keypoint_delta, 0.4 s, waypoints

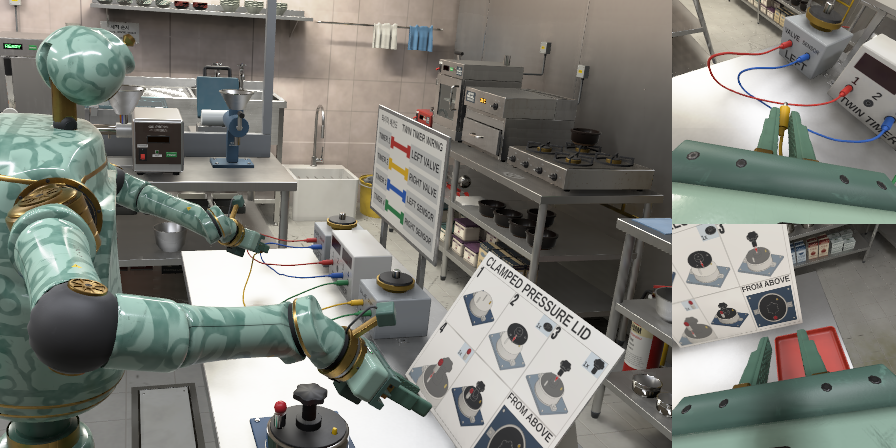R 146 516 880, 79 56 23, 28 1 -96, 34. L -151 619 1759, 50 49 72, 82 0 -57, 13. Base. Camera 708, 2 29 96, 100 -7 0

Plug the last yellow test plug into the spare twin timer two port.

R500500500 L563501515547508419583508418
